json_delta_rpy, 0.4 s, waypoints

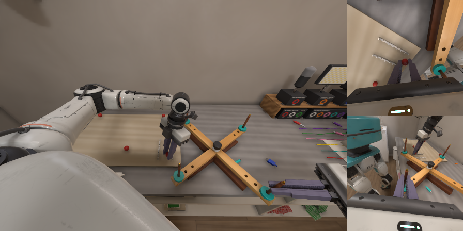R 428 -131 125, -33 82 -47, 93 37 0, 9. L 358 239 57, -24 7 -97, -27 -96 0, 23. Base. Head 36 40. Camera 138 50 529, 62 44 -64, 58 -81 0

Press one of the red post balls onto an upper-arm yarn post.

{"right": {"position": {"x": -3.1, "y": 0.8, "z": -0.2}, "rotation": {"roll": 0.2, "pitch": 0.2, "yaw": 0.0}, "grip": 0.00}, "left": {"position": {"x": 21.8, "y": -72.5, "z": 33.4}, "rotation": {"roll": 0.4, "pitch": -2.1, "yaw": 15.9}, "grip": 0.00}, "base": {"forward": 0.1, "left": 0.0, "turn_left": 0.0}}
